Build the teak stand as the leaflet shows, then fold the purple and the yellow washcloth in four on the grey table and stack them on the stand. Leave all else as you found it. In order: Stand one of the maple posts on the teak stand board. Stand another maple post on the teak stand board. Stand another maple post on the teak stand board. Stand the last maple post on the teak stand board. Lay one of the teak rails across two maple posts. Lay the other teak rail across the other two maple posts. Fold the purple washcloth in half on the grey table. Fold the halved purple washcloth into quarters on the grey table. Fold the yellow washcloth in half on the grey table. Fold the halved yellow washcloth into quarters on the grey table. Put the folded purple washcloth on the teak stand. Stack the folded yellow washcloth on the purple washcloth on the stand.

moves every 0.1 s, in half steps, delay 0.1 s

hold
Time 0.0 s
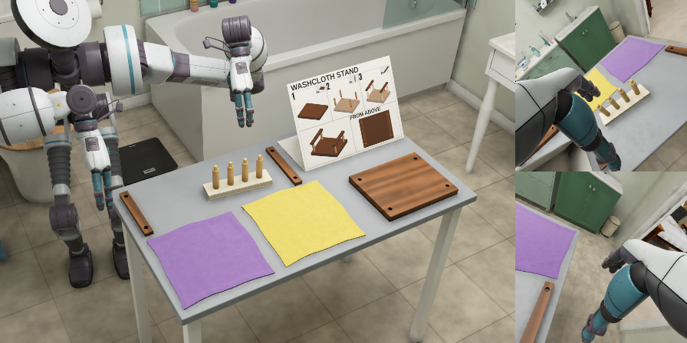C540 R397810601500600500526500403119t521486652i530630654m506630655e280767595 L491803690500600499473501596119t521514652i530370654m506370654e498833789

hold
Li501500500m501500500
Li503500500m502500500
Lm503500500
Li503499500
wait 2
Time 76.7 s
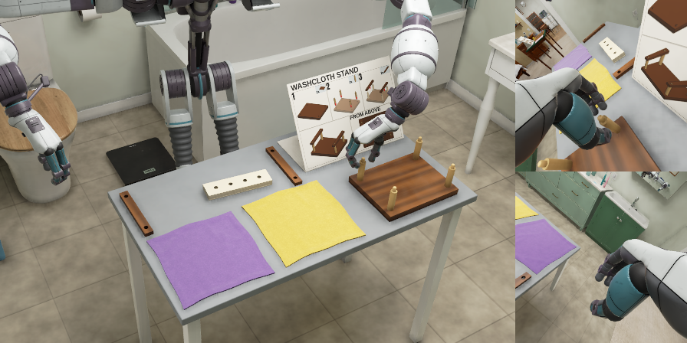C540 R372777579500600500566500425040t521528653i534588655m509589654e297719696 L589829662500600500594500534037t521471653i534413655m509413655e630732770

L469454494
L443460488
L414468481e501490471
L397478478501498502500
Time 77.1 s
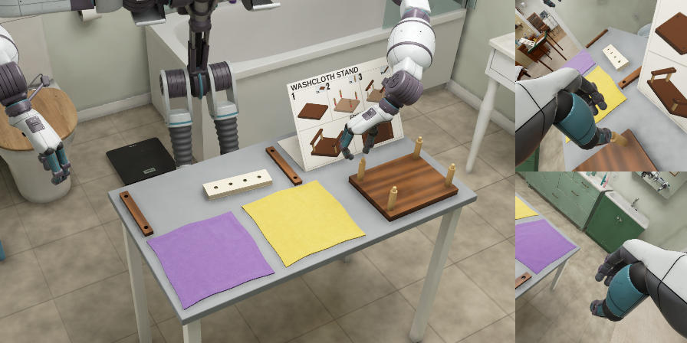C540 R372777579500600500566500425040t521528653i534588655m509589654e297719696 L581820661501600500594500534037t521471653i534413655m509413655e630730771

L390486475
L389494478500498500500
L389498478500496500500
L389500478e493502434
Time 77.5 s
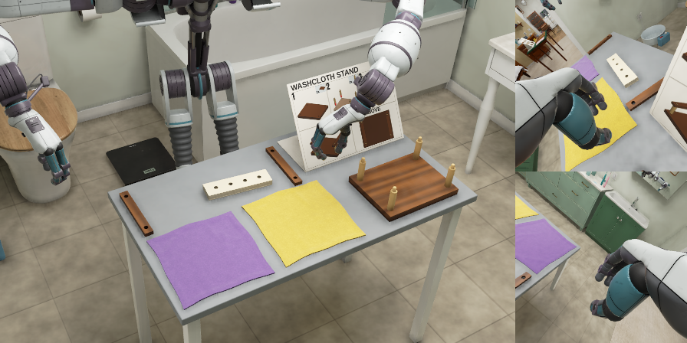C540 R371777579500600500566500425040t521528653i534588655m509589654e297719696 L558817656501600500594499535037t521471653i534413655m509413655e630730761

L389504478501496502500t500501500e489502426
L390504475e488504424
L389508478498496501500e482508418
L389512478498496501500e479510414
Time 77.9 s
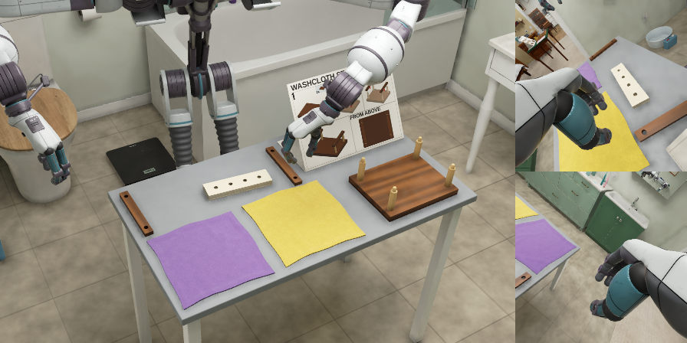C540 R371777579500600500566500425040t521528653i534588655m509589654e298719696 L535818652500600501592499538038t521471653i534413655m509413655e628731746

L390512475498496501500e472510410
L391516477499496502500e465516408
L392520477498496501500e461520409
L392526477500496500500e457528408
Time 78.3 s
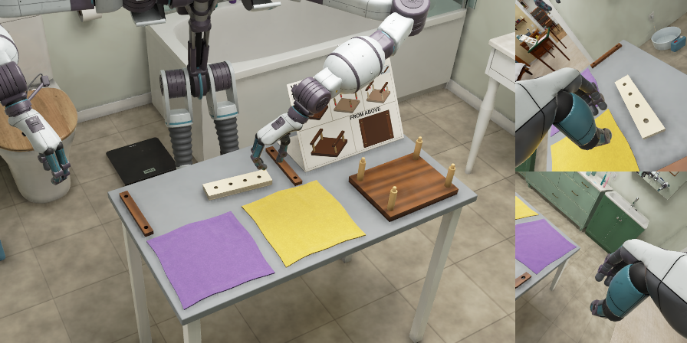C540 R371777579500600500566500425040t521528653i534588655m509589654e297719696 L512820647500600501591500541038t521471653i534413655m509413655e622733726

L392528475498496501500e451532410
L394530474498496501500e446538413
L394530476498496501500e441544418
L392528477498494501500e436546422
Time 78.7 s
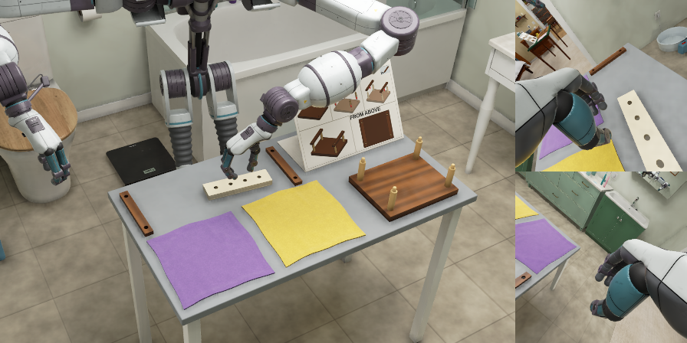C540 R371777579500600500566500425040t521528653i534588655m509589654e298719696 L489826642500600501590499543038t521471653i534413655m509413655e612739707

L393528479
L393528479498496501500
L392526477498496501500
L392524475498496501500e417548435
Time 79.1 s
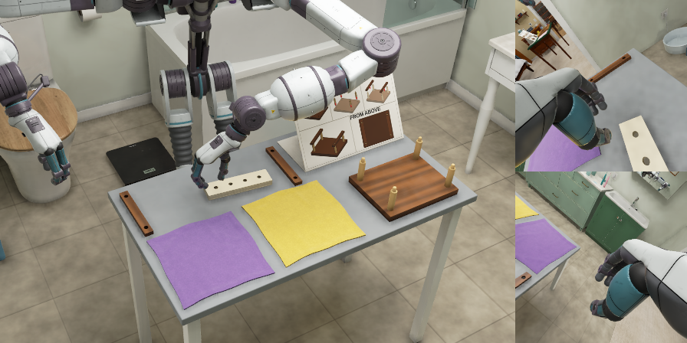C540 R371777579500600500566500425040t521528653i534588655m509589654e298719696 L466832638500600501589499546038t521471653i534413655m509413655e597749690

L392524477498496501500e413544438
L392526477498496501500e411544445
L392524477e406544450
L392522477498498501500e403540455
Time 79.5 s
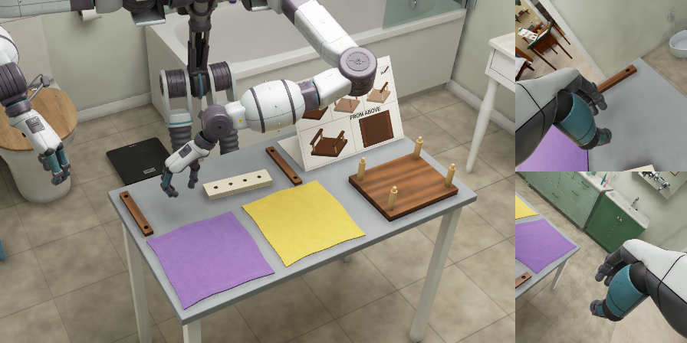C540 R371777579500600500566500425040t521528653i534588655m509589654e298719695 L443837634500600501587500548038t521471653i534413655m509413655e579758677

L392524477498498501500e402538460
L395526478e401536464
L401526479498498501500e405532469
L414524481
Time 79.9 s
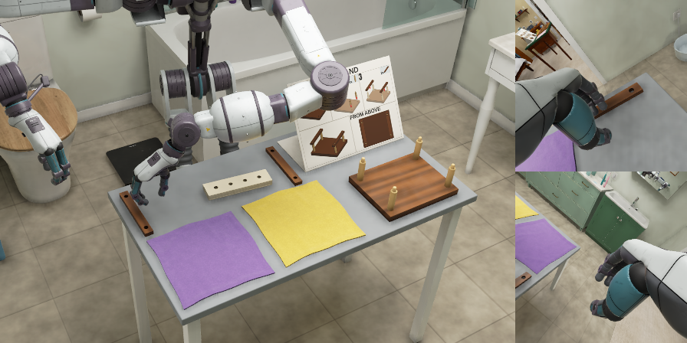C540 R371777579500600500566500425040t521528653i534588655m509589654e298719696 L421841629500600501587500549038t521471653i534413655m509413655e558765668

L441520487
L466514490
L488510495
hold
